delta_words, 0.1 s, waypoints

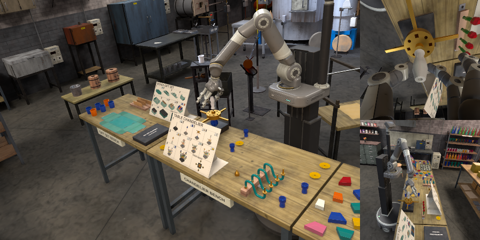R 116 843 1892, -15 96 23, -89 -4 -45, 27, tips 0 -26 175, 30 94 176, 0 24 177, -30 108 170. Base. Camera 1958, -6 46 89, 99 14 0

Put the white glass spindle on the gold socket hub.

R down 17 tipnear 1 close 15t500523491i500500500m500465483r500501500 B500500500
